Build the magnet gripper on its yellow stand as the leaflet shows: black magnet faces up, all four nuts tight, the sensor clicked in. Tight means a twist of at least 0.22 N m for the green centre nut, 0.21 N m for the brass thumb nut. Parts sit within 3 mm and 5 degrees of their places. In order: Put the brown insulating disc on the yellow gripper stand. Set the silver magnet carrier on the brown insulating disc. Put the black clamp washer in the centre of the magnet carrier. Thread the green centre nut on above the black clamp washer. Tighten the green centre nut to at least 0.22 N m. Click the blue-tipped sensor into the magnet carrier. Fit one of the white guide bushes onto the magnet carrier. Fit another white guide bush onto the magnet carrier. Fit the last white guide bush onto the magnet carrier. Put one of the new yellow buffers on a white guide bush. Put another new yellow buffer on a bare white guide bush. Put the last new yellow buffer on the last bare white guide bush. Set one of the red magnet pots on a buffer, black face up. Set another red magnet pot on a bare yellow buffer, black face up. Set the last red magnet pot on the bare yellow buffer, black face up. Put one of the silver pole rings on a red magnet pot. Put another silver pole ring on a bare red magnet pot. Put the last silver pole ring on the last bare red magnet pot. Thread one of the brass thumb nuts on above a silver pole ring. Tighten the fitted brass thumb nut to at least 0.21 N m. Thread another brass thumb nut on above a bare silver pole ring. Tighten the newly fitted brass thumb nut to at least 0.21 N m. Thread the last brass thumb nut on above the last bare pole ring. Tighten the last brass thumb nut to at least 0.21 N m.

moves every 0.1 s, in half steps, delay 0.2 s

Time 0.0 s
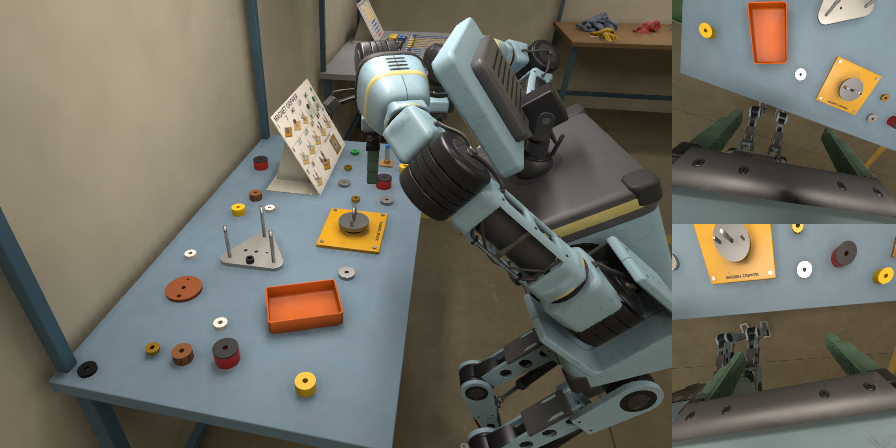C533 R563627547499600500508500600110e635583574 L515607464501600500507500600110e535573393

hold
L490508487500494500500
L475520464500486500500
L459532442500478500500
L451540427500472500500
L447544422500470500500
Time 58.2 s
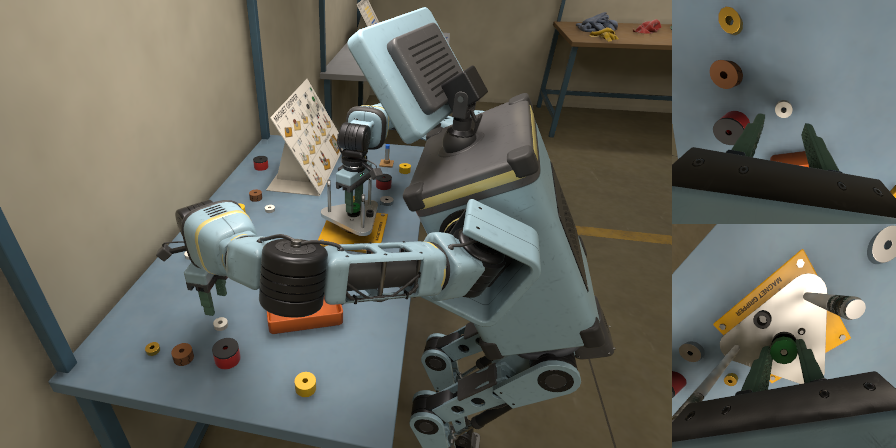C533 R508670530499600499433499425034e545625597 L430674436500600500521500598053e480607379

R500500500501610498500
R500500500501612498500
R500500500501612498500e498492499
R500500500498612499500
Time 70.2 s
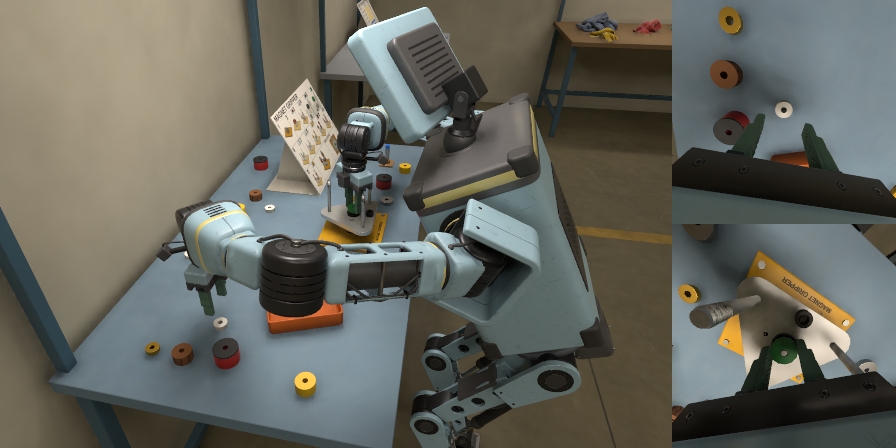C533 R508671530500600500549500413035e545626597 L430674436500600500521500598053e481607379

R500500500500608500500
R500500500500608500500
R500500500500608500500e500496500
R500500500500608500500
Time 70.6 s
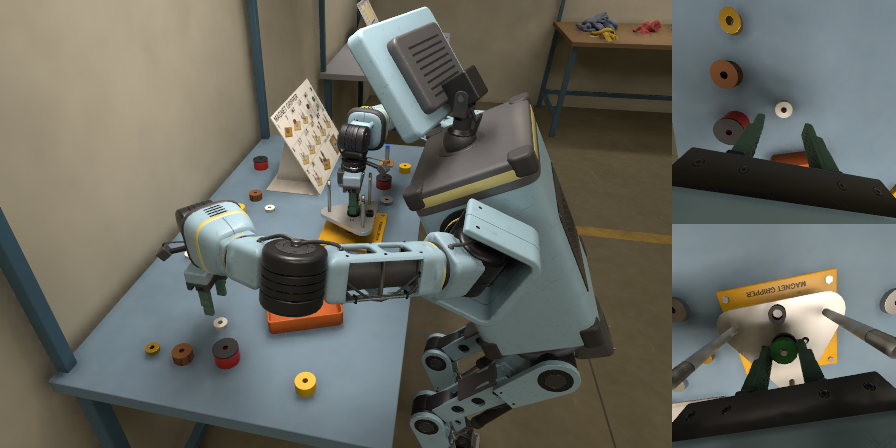C533 R508671530500600499463499407035e545626597 L430674436500600500521500598053e481606379

R500500500501606498500e498492499
R500500500501608498500
R500500500501608498500
R500500500501608498500e498490499
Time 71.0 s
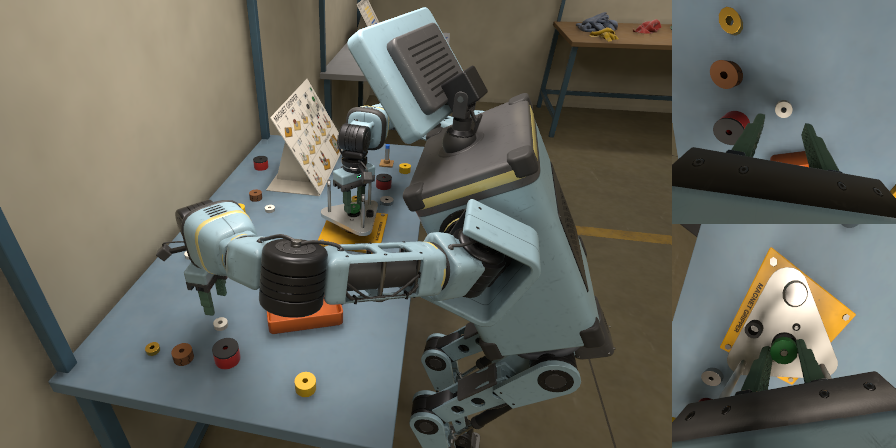C533 R508671530499600499407499463035e545624597 L430674436500600500521500598053e481607379

R500500500501606498500
R500500500501608498500
R500500500501608498500
R500500500498606499500e500492497
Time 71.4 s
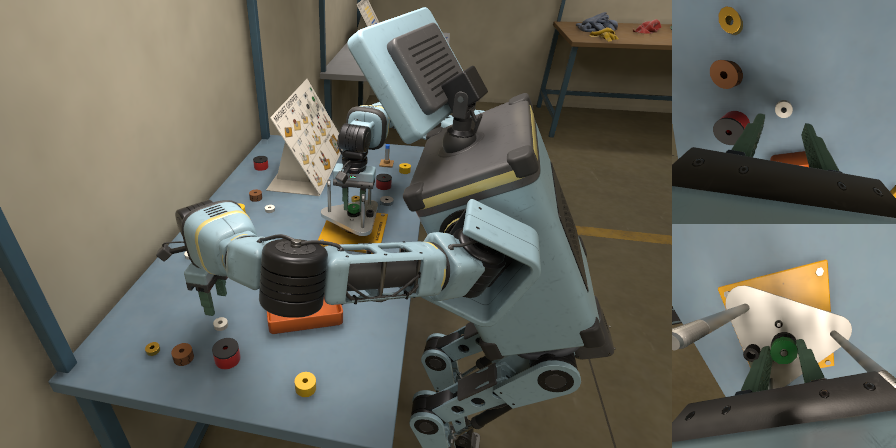C533 R508671530499600500405499532035e545623598 L430674436500600500521500598053e480607379

R500500500498606499500
R500500500498608499500
R500500500498608499500
R500500500498608499500e503492503
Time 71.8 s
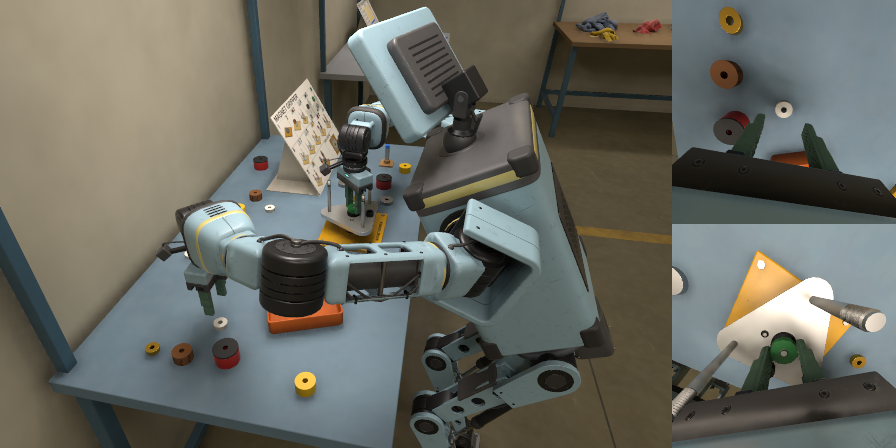C533 R508671530499600500467500594035e545622597 L430674435500600500521500598053e481607379

R500500500498608499500
R500500500500608500500
R500500500500606500500
R500500500500608500500e503488503
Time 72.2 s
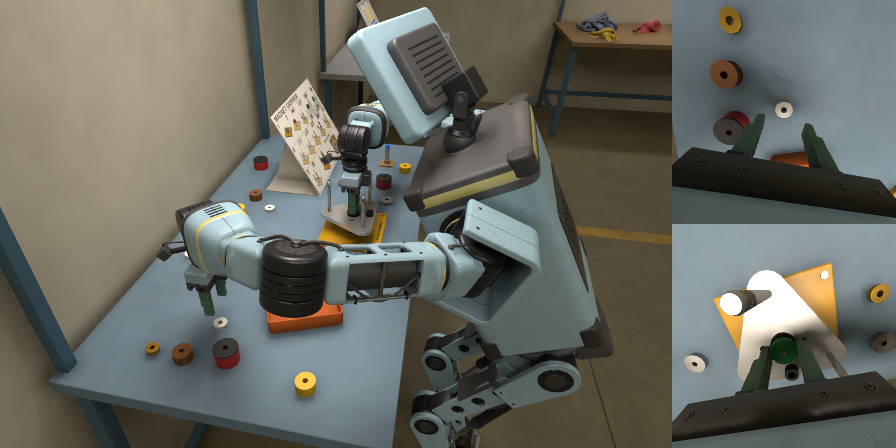C533 R508671530500600500536500593035e545621597 L430674436500600500521500598053e480607379

R500500500500604500500
R500500500500586500500
R500500500500562500500
R500500500500532500500
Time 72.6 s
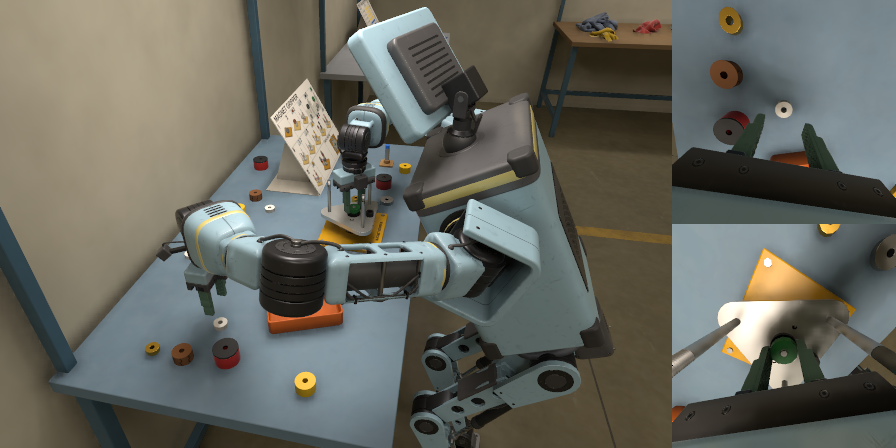C533 R508671530500600500591500542035e545620597 L430674436500600500521500598053e481607379

R500500500500512500500
hold
hold
R500500500500502500512
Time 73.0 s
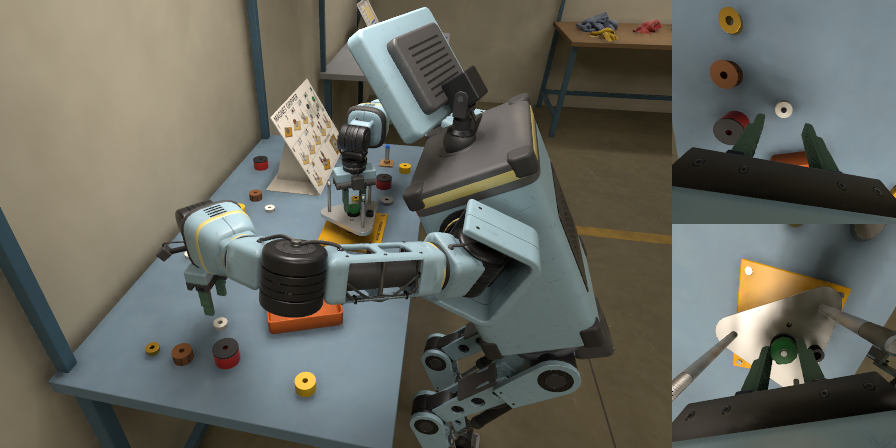C533 R508671530500600500597500523035e545620597 L430674436500600500521500598053e481607379

hold
hold
hold
hold
hold
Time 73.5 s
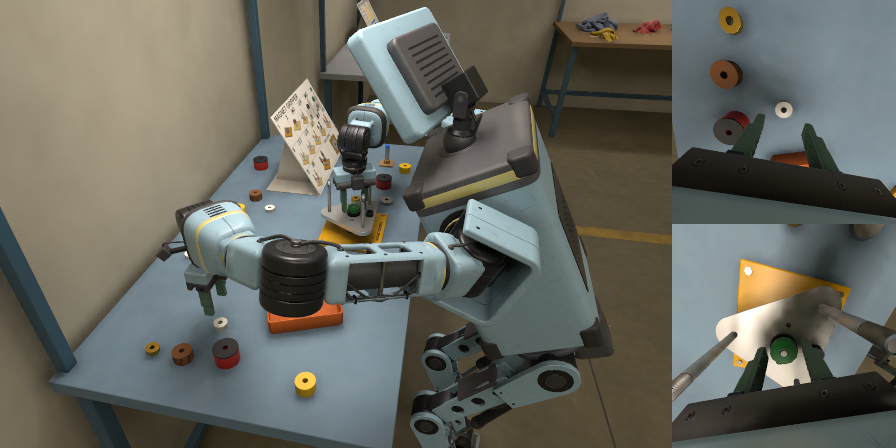C533 R508671530500600500597500523047e545620597 L430674436500600500521500598053e481607379

R500470500500498500500
R499438502500494500491
R499414504500488500500
R502404510500484500500e510452498
R509404530500478500500e527456508
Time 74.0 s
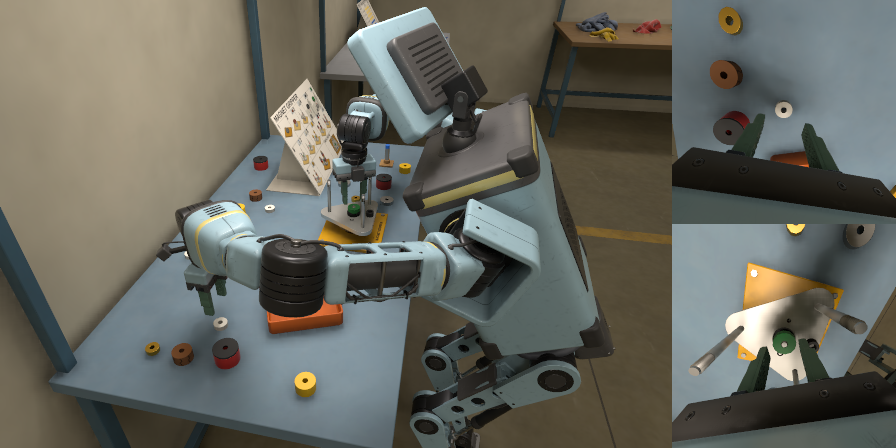C533 R508663530500600500597500526038e546617597 L429674436500600500521500598053e480607379

R516420554501474498500e544470522
R524452578501474498500
R530480593498476499500
R532500600498478499500
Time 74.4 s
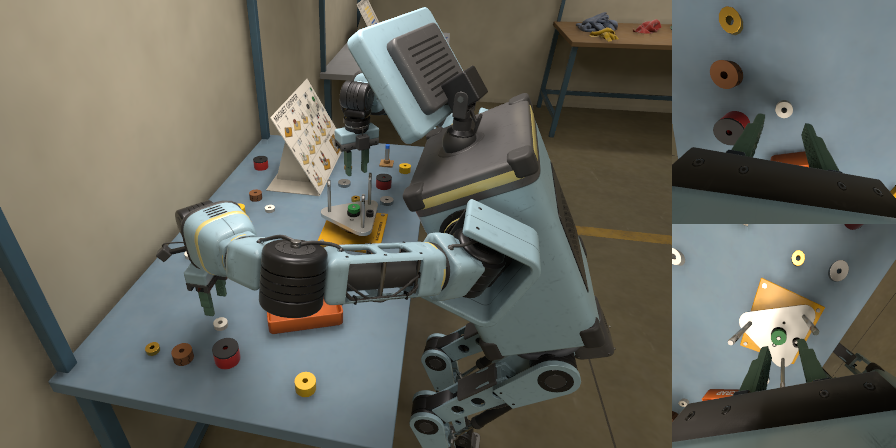C533 R512643541500600500590500544038e555608602 L429674436500600500521500598053e481606379

R531506602500478500500
R532512600501478498500
R534514599501478498500
R532516600502478501500
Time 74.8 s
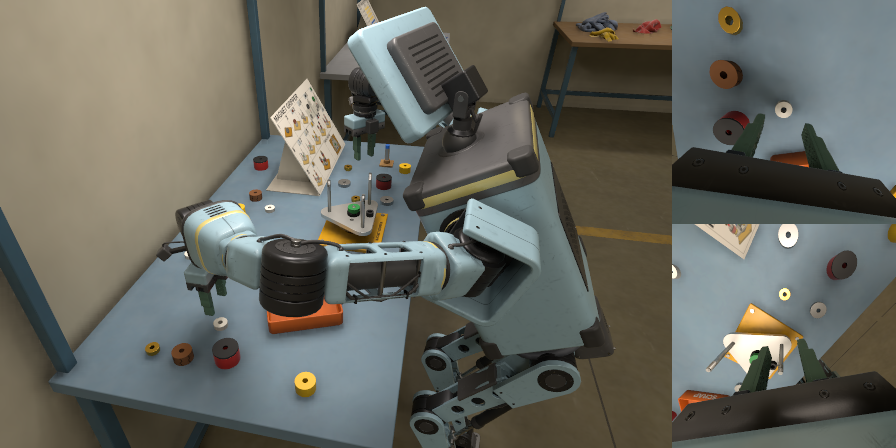C533 R518644561500600499582501557038e569613609 L430674436500600500521500598053e480607379

R531518599502480501500
R531522599501480498500
R531524599501480498500
R531524599500480500500
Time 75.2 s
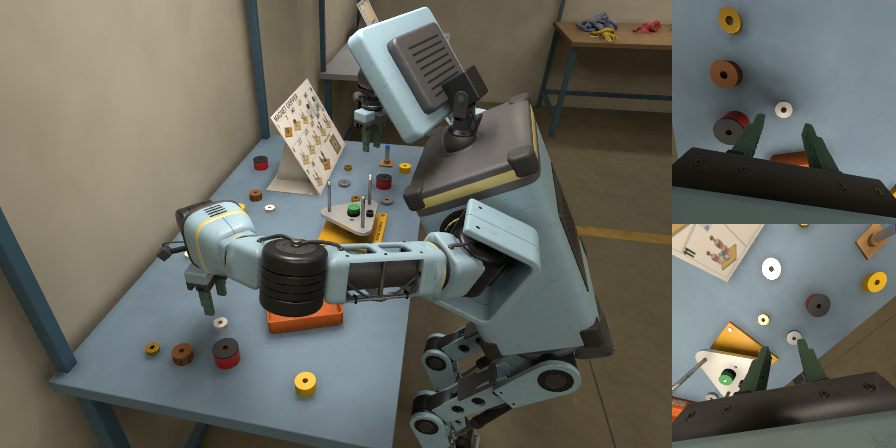C533 R526648585500600499571500570038e592620614 L430674436500600500521500598053e481607379

R531526599500480500500
R531530599502480501500
R531532596502480501500
R531534596501482498500
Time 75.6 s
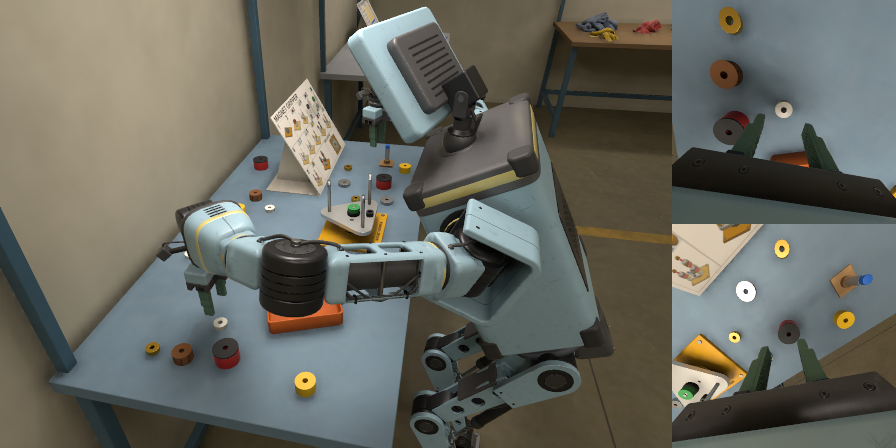C533 R531653604500600499561501579038e602622614 L430674436500600500521500598053e481607379

R531534596501482498500
R531536596502482501500
R529536592502482501500
R524530576501484498500
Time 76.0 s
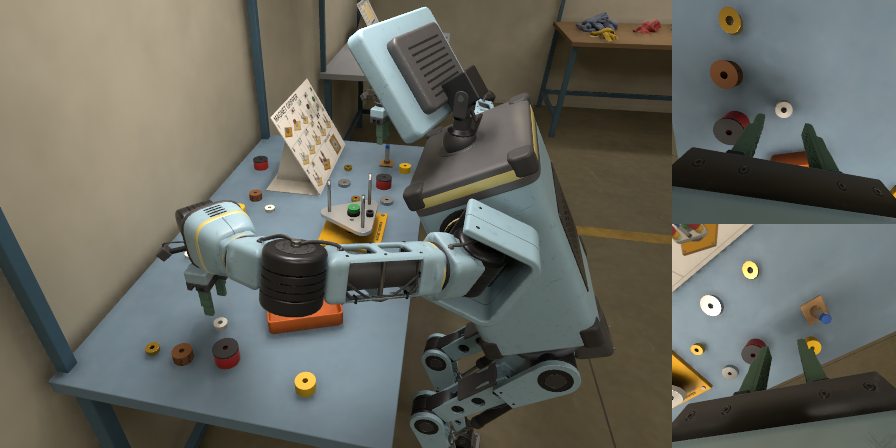C533 R539661628500600499548501588038e612624612 L429674436500600500521500598053e481607379

R517524555501488498500
R507514529502494501500
hold
L500500500
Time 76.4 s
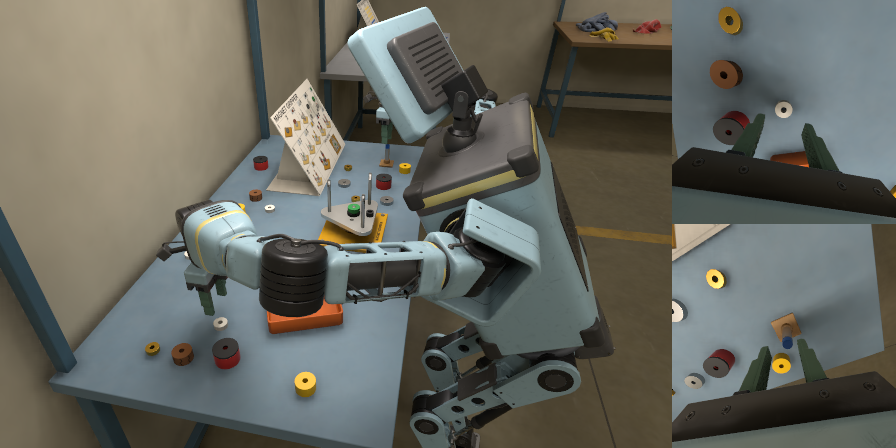C533 R543667640501600499541500591038e613625612 L429674436500600500521500598053e481607379

hold
hold
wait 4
R504522498
R507544498
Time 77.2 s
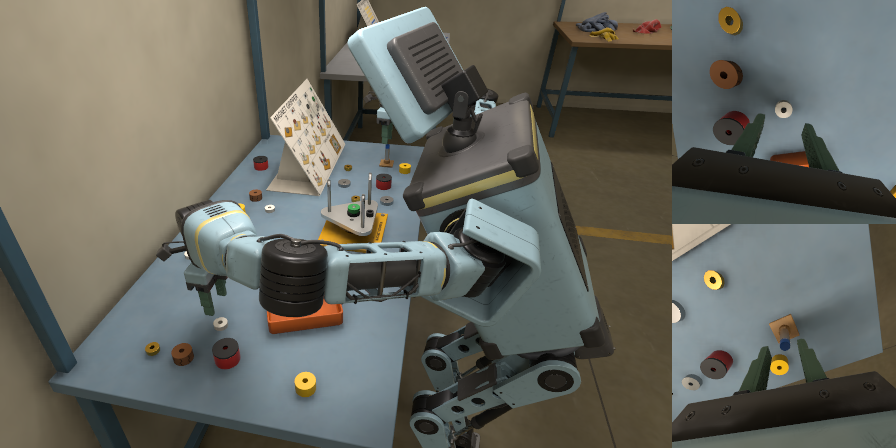C533 R543667640500600500541500591038e613625612 L429674436500600500521500598053e480607380

R507550498
R504544498
R500526500
R500510500
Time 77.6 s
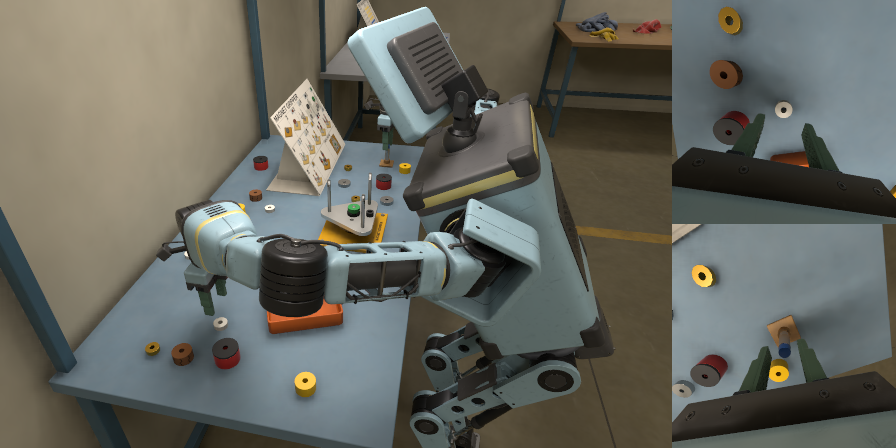C533 R544675640500600500541500591038e615625611 L430674436500600500521500598053e480607380

hold
R500500500500500500470
hold
R500500500
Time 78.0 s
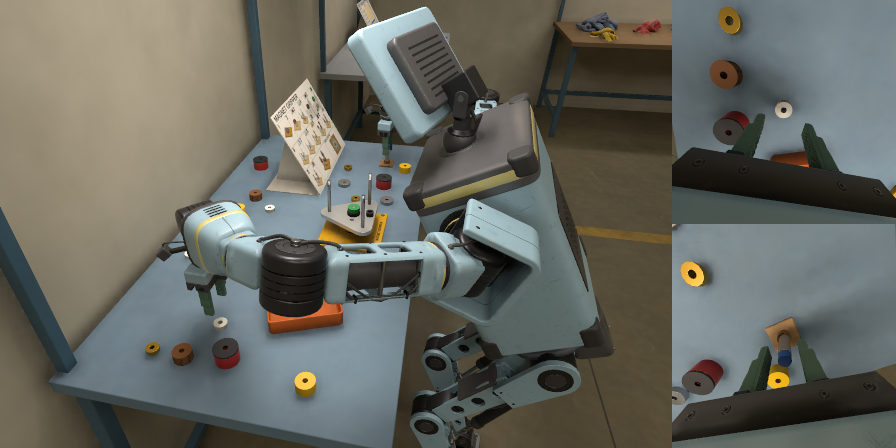C533 R544677640500600500541500591038e615625611 L429674436500600500521500598053e480607380

hold
hold
hold
R500470500500496500500 L500504500498494493500
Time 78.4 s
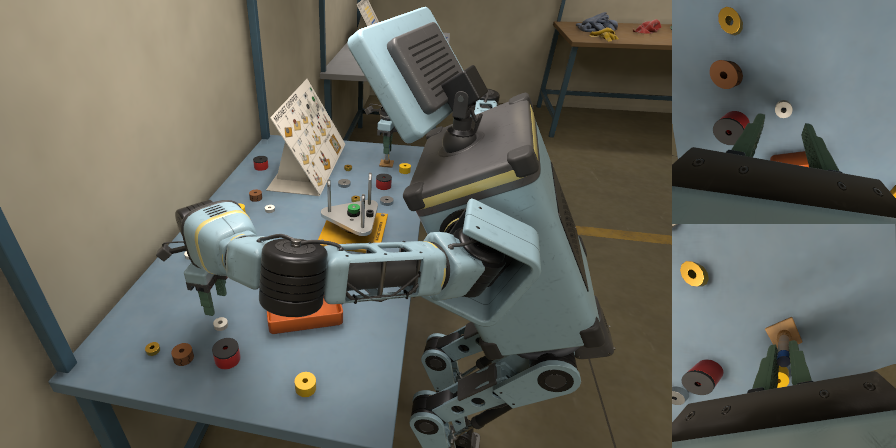C533 R544677640500600500541500591016e615625611 L429674436500600500521500598053e480607380

R501440496500492500500 L498506499498486486500
R502432478500480500500 L500508500498478480500
R502438456500468500500 L501510498497474475500
R504452431500464500500 L501510498498474473500
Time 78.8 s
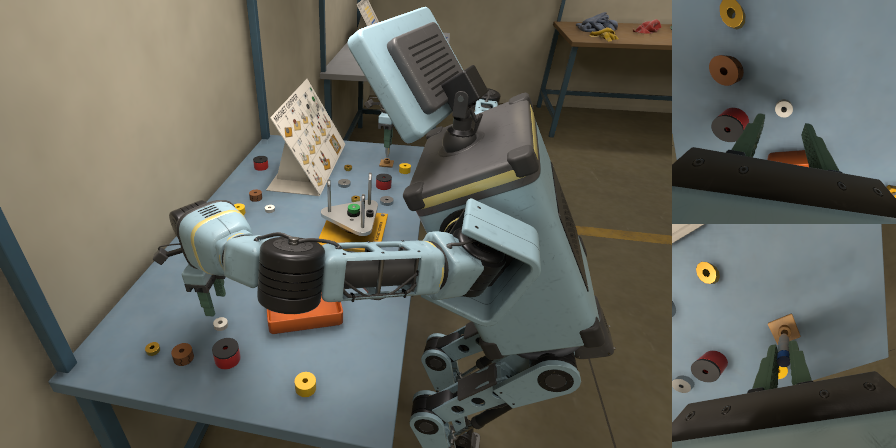C533 R544669639500600500536500593016e615625611 L429675435507600499514500599053e479607382

R504466411498464499500 L501510498500474474500
R503472400498462499500 L502510501500474474500
R502474399498462499500 L502512501502476476500
R498476401498462499500 L499518502502482481500
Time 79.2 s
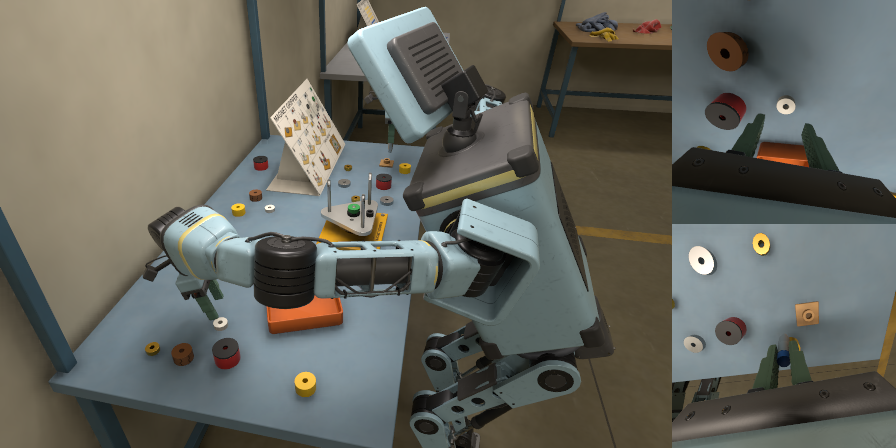C533 R545660623500600501510499600016e618623611 L430677435527596502494500600053e476611388

R495476401497462500500 L499524502500488490500
R492478401497462500500 L500518500
R489478404497464500500
R487478405498462499500
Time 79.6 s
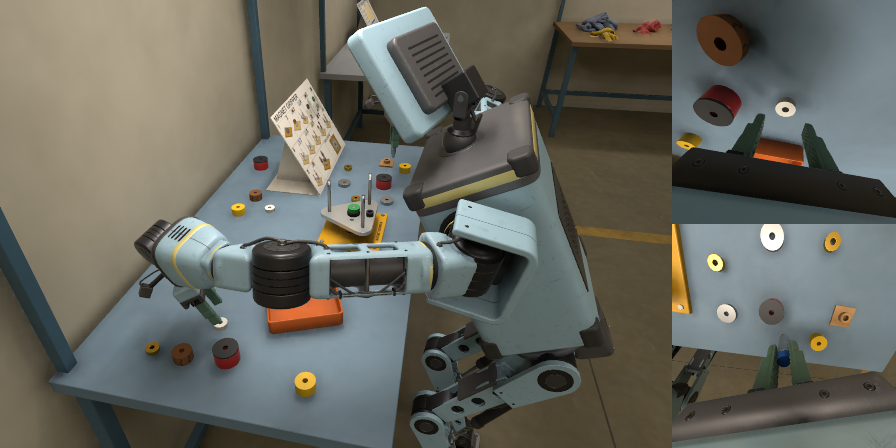C533 R544654599500600501478499597016e616623611 L430682436537593506482501598053e474617393

R483480407498462499500
R480482407497462500500e430490511 Le498500499
R478482408497464500500e423486507 L500500500501500498500
R474482410500464500500e409488504 L500500500
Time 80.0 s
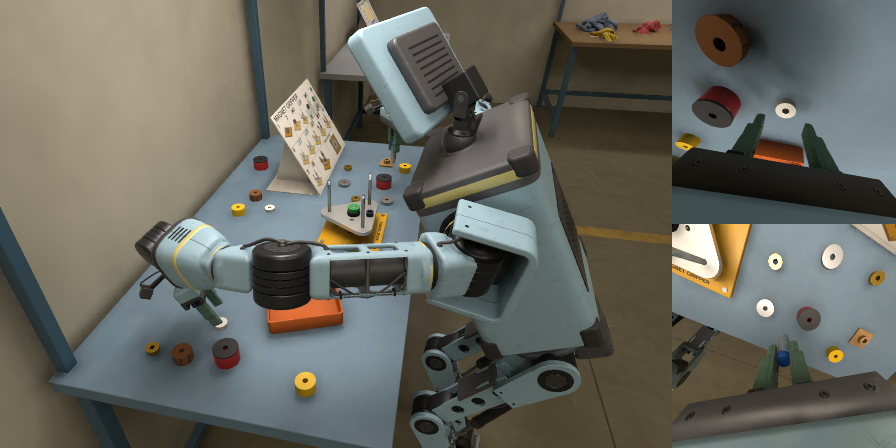C533 R541649578500600500451500587016e604622613 L430682435537593506482501598053e474617393

R472486411500462500500e400488500
R469486411498462499500e397480492
R466486414497462500500e396480483
R465486416499462502500e402470475 Le500498500
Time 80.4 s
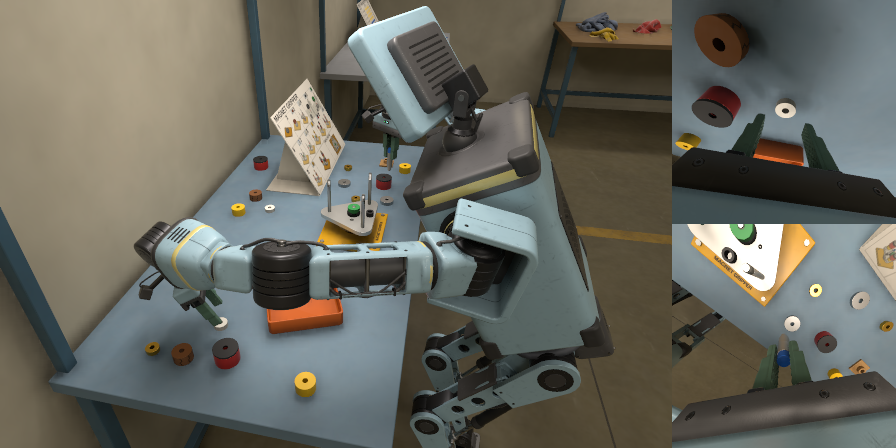C533 R535646559500600500429500570016e583619613 L430682435538592507482500598053e474617394

R464488417500464500500e404464467
R460488419500464500500e412454460
R459494423497464500500e421464457
R464508436497466500500e433488465
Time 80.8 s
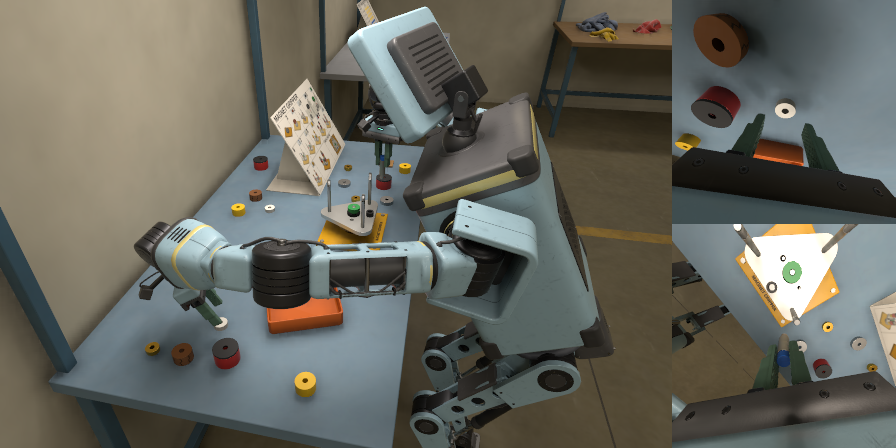C533 R527643541500600501412500547016e561611606 L430682435538592507482500598053e474617394

R472524449499472502500e444508471
R479542465499484502500e462518480
R486554476500494500500e475524490
R493556487
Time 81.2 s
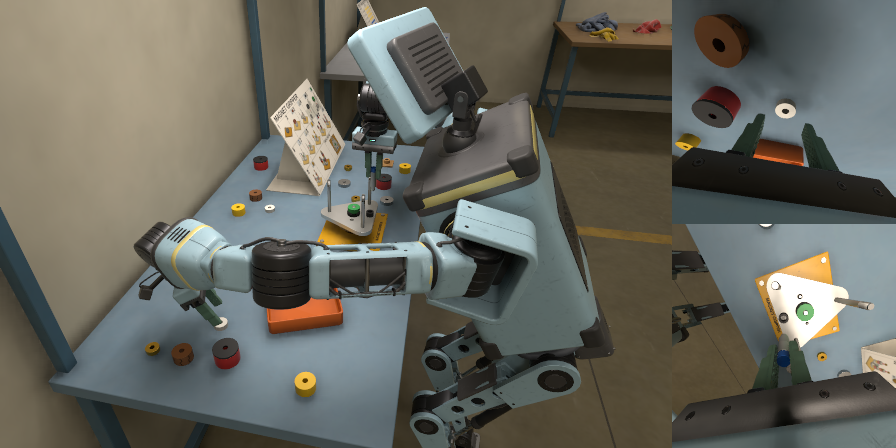C533 R521648529500600500404500529016e549611599 L430682435538592507482500598053e474617394

R498548493
R501530498
hold
hold
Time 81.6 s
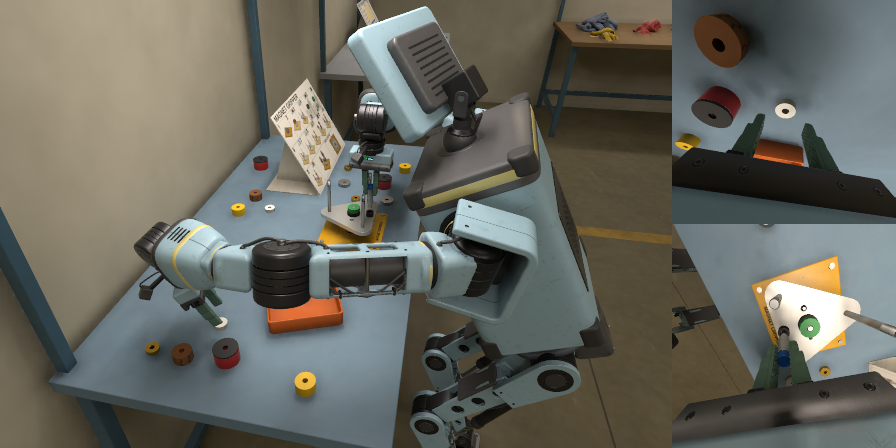C533 R520658527500600500404500528016e547615598 L430682435538592507482500598053e474617394

hold
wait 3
R500508500 L500516500
R500516500 L500534500
R500518500 L502540501
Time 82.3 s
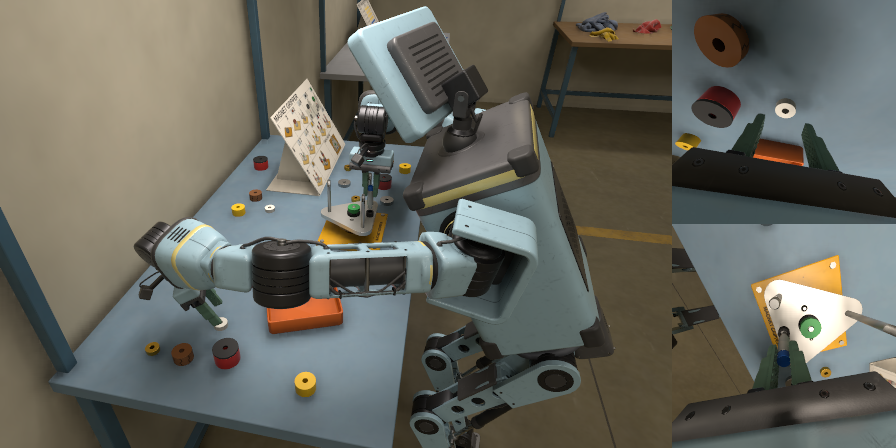C533 R520658527500600500404500529016e547617598 L430682436538592507482500598053e474617394

R500514500 L500534500
L500520500
hold
R500500500
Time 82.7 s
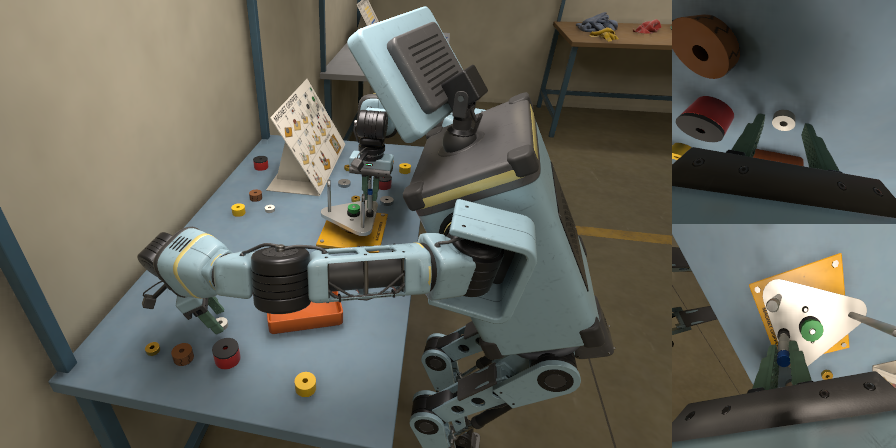C533 R520661527500600500404500529016e547618598 L430689436538592507482500598053e474621394

L500500500502500501468
hold
hold
hold
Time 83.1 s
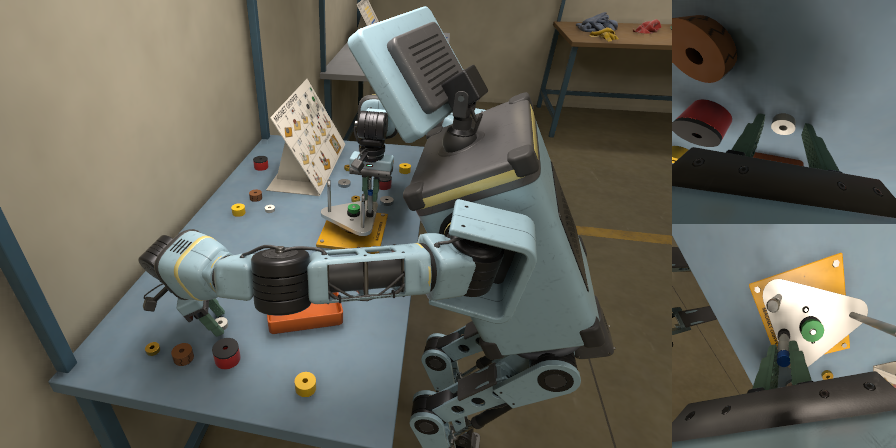C533 R520661527500600500404500529016e547618598 L430690436537592507482500598040e474621394

hold
hold
R500508500
R500516500
R500516500
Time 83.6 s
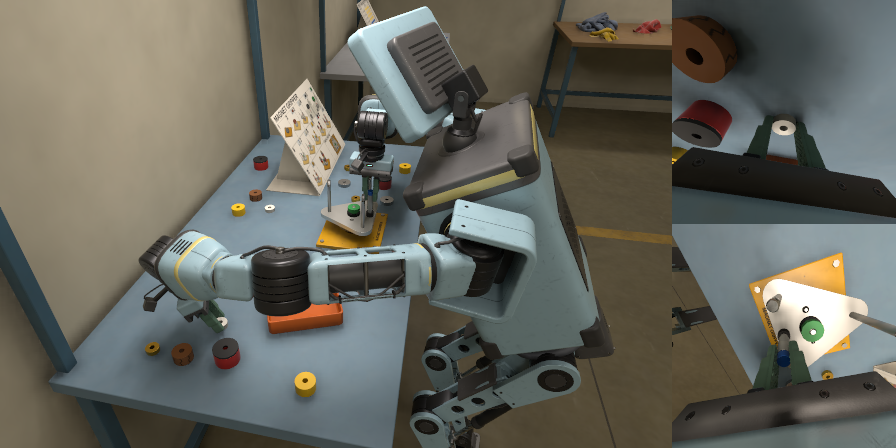C533 R520661527500600500404500529016e547618598 L430690436537592507482499598031e474621394

R500514500
R500514500
R500518500 L500500500
R500520500
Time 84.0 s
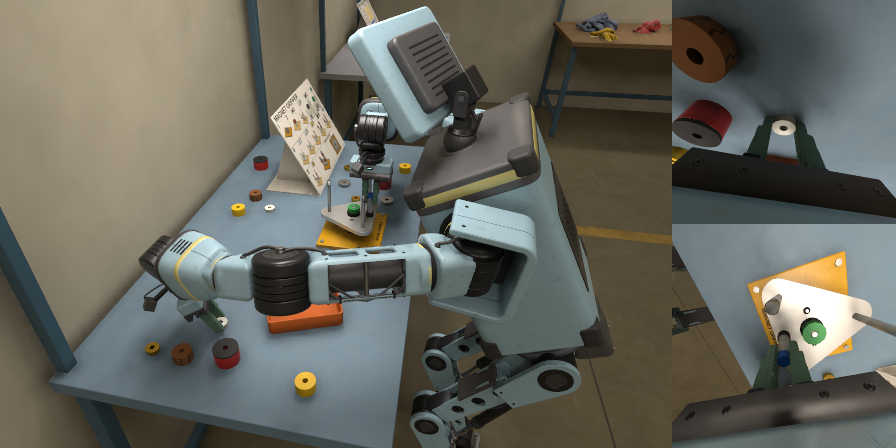C533 R520664527500600500404500529016e547620599 L430690436537593507482499598031e474621394

hold
hold
R500506500
R500496500
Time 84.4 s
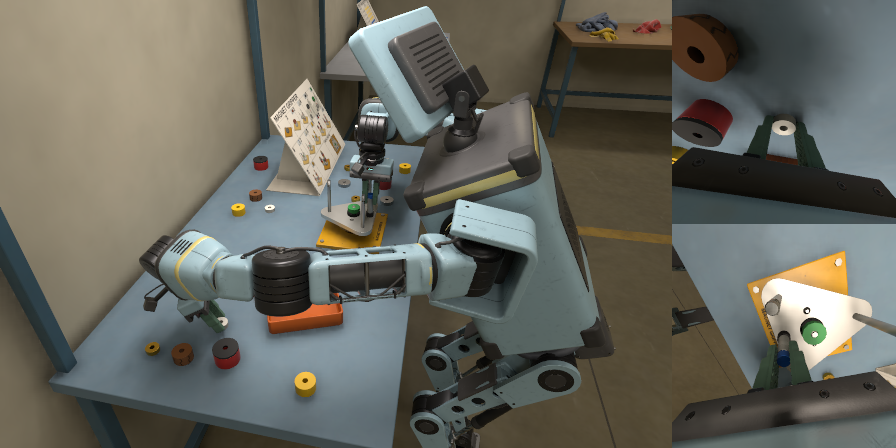C533 R520664527500600500404499529016e547620599 L430690435537593507482499598031e474621394

hold
R500494500
hold
hold
R500500500
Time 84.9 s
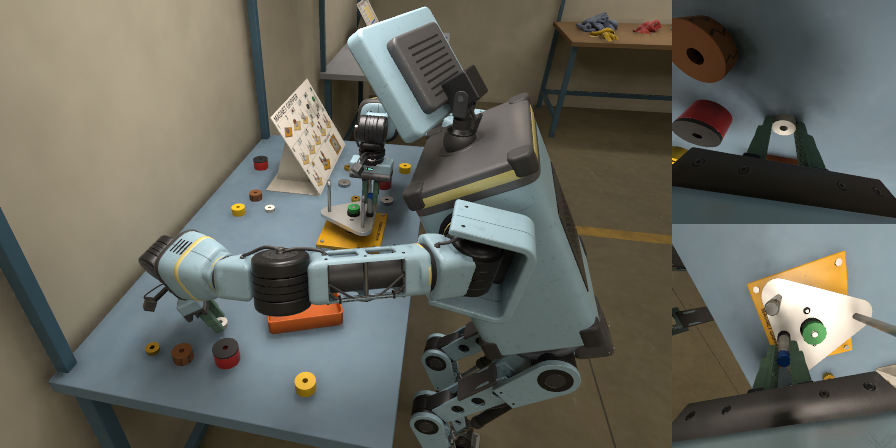C533 R520664527500600500404500529016e547620599 L430690435537592507482499598031e474621394

hold
hold
hold
R500500500500500500513
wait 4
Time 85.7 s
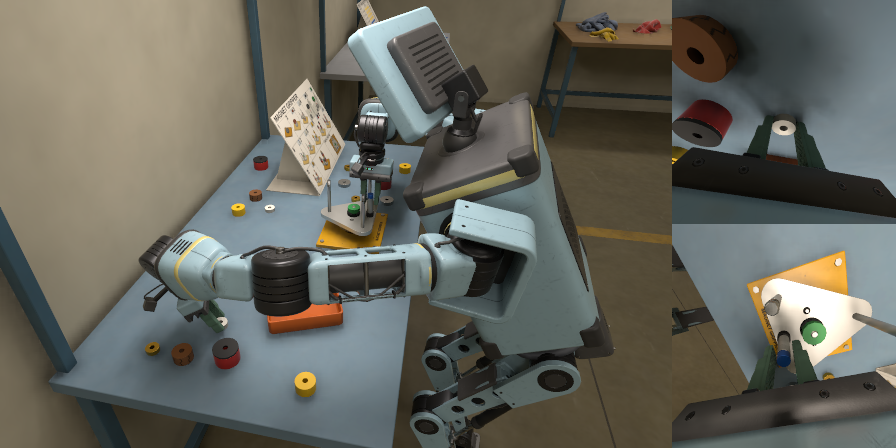C533 R520664527500600500404500529029e547620599 L430690435537592507482499598031e474621394

hold
R500470500 L502470504500496500500
R496440505500498500500 L510440510500490500500
R481432521506494499500 L532428528500486500500
R462448541511488496523 L555432547498482499500
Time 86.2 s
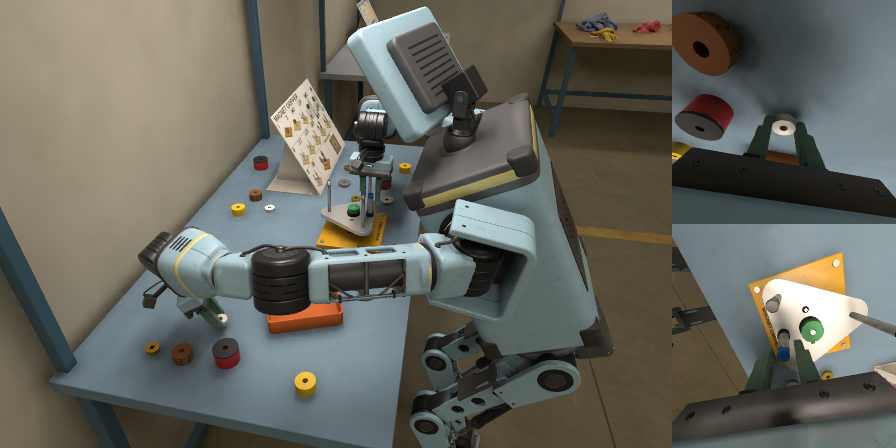C533 R519659527500600500404500529029e547619598 L430685436537593508480499598031e474620393

R442482556514486496500 L567440561498480499500
R430514565512488497500e512470502 L570448563500480500500e512460482
R425530565511488499500e506476499 L574452564501482498500e512462489
R419530563513488500500e491500492 L576454566501480498500e511466493
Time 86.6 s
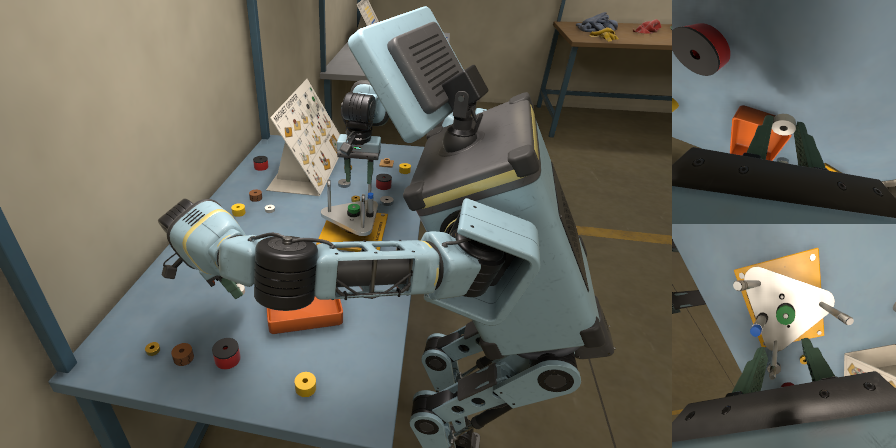C533 R510652537502600507402500520052e547614598 L442672447535593512467500594031e477611388

R417536556514486498500e476516486 L574458567501480498500e509466502
R413536551513486500500e469514481 L574458567501480498500
R410538546513488500500e463514473 L576458568501480498500
R409540540513488500500e458512466 L577460567500482500500
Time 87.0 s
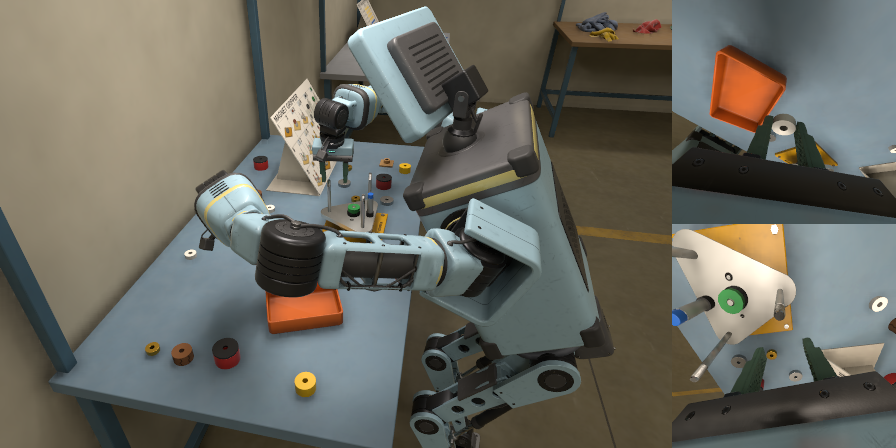C533 R490659551502598517400501510052e543613595 L460661463533593518451500587031e479601387

R405542532514488501500 L576464568500482500500
R405544526513486503500 L577466570501480498500
R405546519513486503500 L577470567501480498500
R403544515513488503500 L577468570500480500500
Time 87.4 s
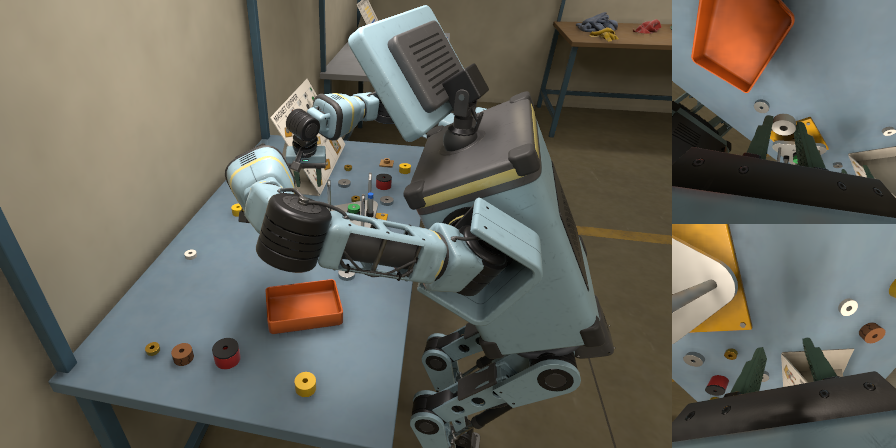C533 R470668558501596526400501501052e534617586 L477653478530593522439501579031e481593392

R403544509513488503500 L577470570500480500500e515456548
R407542505512488502500 L577472570501480498500
R423536503510490503500 L579476568501480498500e510474554
R442526499507492503500 L580478569503480500500e509480559
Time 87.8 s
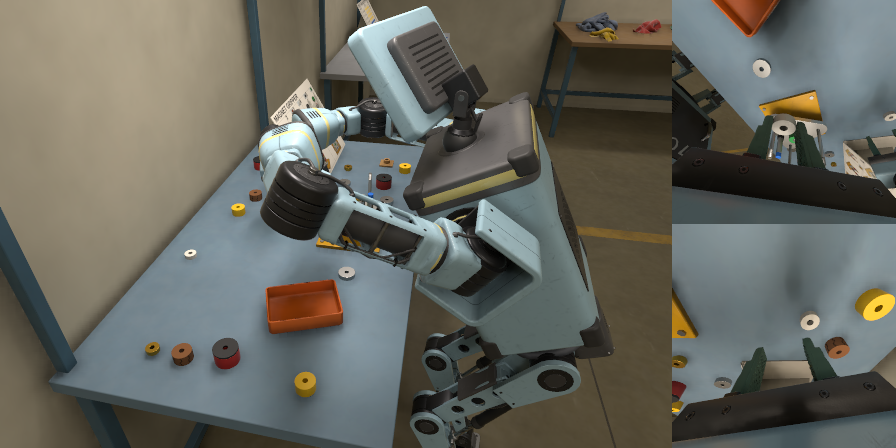C533 R452676560499594533400501493052e525620575 L491647492527593526429501571031e483586400

R467516499 L577480570502482501500e508486563
R488506498503498503500 L574484567500482500500e507494567
L555506549501486498500e500508551
L530524527501492498500e496512530
